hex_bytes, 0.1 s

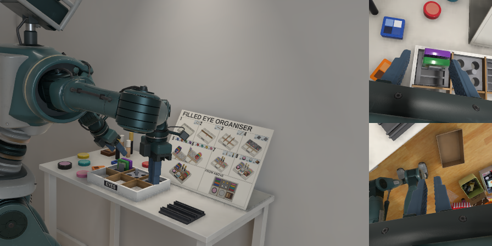R -60 445 1153, 0 100 0, 52 1 -86, 13. L -230 497 1574, 45 74 50, 74 1 -67, 64. Base. Camera 604, 2 23 97, 100 -7 0

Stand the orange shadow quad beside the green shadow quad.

800800800800800800E1E7A87608197A56A98AB5F5800800800
